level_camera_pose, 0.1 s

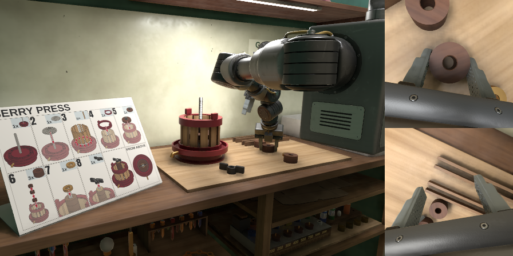R 262 205 1423, -23 97 11, 43 0 90, 72. L 334 341 1260, 15 86 48, 96 0 -29, 51. Base. Camera 1169, 0 20 98, 100 -2 0
R565551606477597511543500590072 L583585565515586548596500471051 B500500500

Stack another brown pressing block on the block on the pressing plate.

R566551606477597511543500590072 L581581564515586548596500471041
